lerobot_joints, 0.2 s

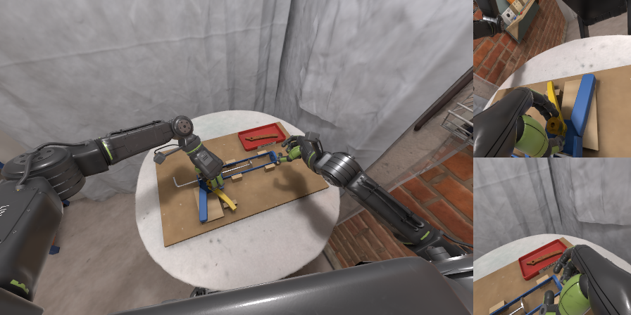R joints -1 49 -15 128 20 -53 96, 468 -221 149, 41 62 -67, 83 -56 -1, 18, tips 17 24 106, 17 70 108, 6 44 74, -10 40 66, -22 39 59. L joints 74 21 -95 73 116 -73 -91, 431 30 63, 0 1 -100, 71 71 1, 31, tips 16 -23 124, 24 -68 126, 6 -70 125, -10 -42 56, -22 -41 51. Torso joints 424. Base. Head -9 52. Camera 97 -13 625, 61 -10 -79, -16 -99 0
{"right_j1.pos": -0.6, "right_j2.pos": 49.0, "right_j3.pos": -14.6, "right_j4.pos": 128.1, "right_j5.pos": 19.8, "right_j6.pos": -53.5, "right_j7.pos": 95.5, "right_grip.pos": 19, "right_thumb_x.pos": 16.9, "right_thumb_y.pos": 23.8, "right_thumb_z.pos": 106.2, "right_index_x.pos": 16.8, "right_index_y.pos": 69.9, "right_index_z.pos": 107.9, "right_middle_x.pos": 6.3, "right_middle_y.pos": 43.8, "right_middle_z.pos": 74.0, "right_ring_x.pos": -9.8, "right_ring_y.pos": 39.9, "right_ring_z.pos": 65.8, "right_little_x.pos": -21.6, "right_little_y.pos": 39.5, "right_little_z.pos": 59.2, "left_j1.pos": 73.9, "left_j2.pos": 20.5, "left_j3.pos": -94.7, "left_j4.pos": 72.8, "left_j5.pos": 116.2, "left_j6.pos": -73.0, "left_j7.pos": -91.2, "left_grip.pos": 32, "left_thumb_x.pos": 15.8, "left_thumb_y.pos": -23.2, "left_thumb_z.pos": 124.1, "left_index_x.pos": 24.1, "left_index_y.pos": -68.4, "left_index_z.pos": 125.5, "left_middle_x.pos": 6.4, "left_middle_y.pos": -69.6, "left_middle_z.pos": 125.0, "left_ring_x.pos": -9.8, "left_ring_y.pos": -41.8, "left_ring_z.pos": 56.3, "left_little_x.pos": -21.8, "left_little_y.pos": -41.4, "left_little_z.pos": 50.7, "t1.pos": 423.5, "forward.pos": 0.0, "left.pos": 0.0, "turn_left.pos": 0.0, "pan.pos": -9.0, "tilt.pos": 52.0}

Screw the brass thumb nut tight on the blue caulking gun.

{"right_j1.pos": -0.6, "right_j2.pos": 49.0, "right_j3.pos": -14.6, "right_j4.pos": 128.1, "right_j5.pos": 19.9, "right_j6.pos": -53.4, "right_j7.pos": 95.6, "right_grip.pos": 19, "right_thumb_x.pos": 16.8, "right_thumb_y.pos": 23.7, "right_thumb_z.pos": 106.3, "right_index_x.pos": 16.3, "right_index_y.pos": 70.1, "right_index_z.pos": 107.9, "right_middle_x.pos": 6.3, "right_middle_y.pos": 43.9, "right_middle_z.pos": 73.3, "right_ring_x.pos": -9.8, "right_ring_y.pos": 39.8, "right_ring_z.pos": 65.8, "right_little_x.pos": -21.4, "right_little_y.pos": 39.5, "right_little_z.pos": 58.5, "left_j1.pos": 74.8, "left_j2.pos": 29.6, "left_j3.pos": -98.1, "left_j4.pos": 86.9, "left_j5.pos": 110.9, "left_j6.pos": -51.9, "left_j7.pos": -63.3, "left_grip.pos": 33, "left_thumb_x.pos": 15.9, "left_thumb_y.pos": -22.7, "left_thumb_z.pos": 124.0, "left_index_x.pos": 24.1, "left_index_y.pos": -70.6, "left_index_z.pos": 125.5, "left_middle_x.pos": 6.3, "left_middle_y.pos": -69.4, "left_middle_z.pos": 124.9, "left_ring_x.pos": -9.8, "left_ring_y.pos": -39.7, "left_ring_z.pos": 61.0, "left_little_x.pos": -21.8, "left_little_y.pos": -39.8, "left_little_z.pos": 55.3, "t1.pos": 423.3, "forward.pos": 0.0, "left.pos": 0.0, "turn_left.pos": 0.0, "pan.pos": -9.2, "tilt.pos": 52.0}
